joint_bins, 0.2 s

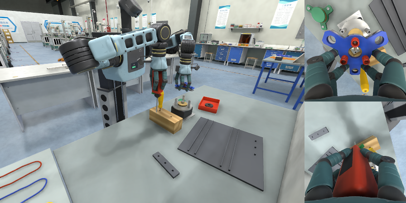R joints 108 65 -85 125 -71 102 112, 369 -224 256, 0 1 -100, -65 76 1, 16, tips 19 -15 129, 19 17 130, -19 19 131, -19 -17 130. L joints 111 13 -103 91 -67 81 24, 432 -20 196, -3 -3 -100, 64 -77 0, 54, tips 19 35 131, 19 -36 131, -19 -17 131, -19 17 131. Torso joints 668. Base. Camera 610 -782 476, -39 81 -44, 90 44 2

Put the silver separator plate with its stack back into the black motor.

128 128 128 128 128 128 128 3 128 128 128 128 128 128 128 128 128 128 128 128 123 125 123 128 122 124 128 90 128 128 128 128 128 128 128 128 128 128 128 128 128 128 128 128
